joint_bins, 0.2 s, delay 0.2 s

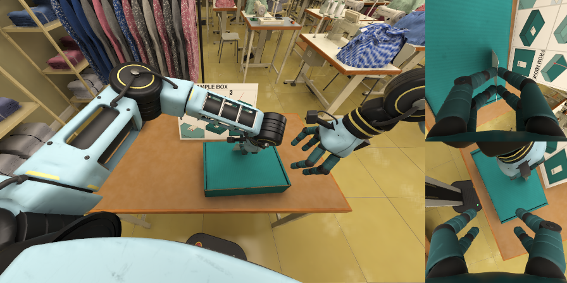R joints 81 64 -64 124 -76 90 -114, 393 -168 309, 3 31 -95, 100 -9 0, 63, tips 18 -40 131, 19 40 131, -19 41 131, -19 -40 131. L joints 99 5 -107 94 -110 82 111, 491 -27 193, 45 15 -88, 84 28 47, 0, tips 18 7 131, 19 -5 130, -19 -6 131, -19 7 131. Torso joints 751. Base. Head 14 52. Camera 127 17 644, 60 15 -79, 25 -97 0

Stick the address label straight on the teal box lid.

128 128 128 128 128 128 128 145 128 128 128 128 128 128 128 128 128 128 128 128 123 129 133 122 139 127 118 0 128 128 128 128 128 128 128 128 128 128 128 128 128 128 128 128 128 128
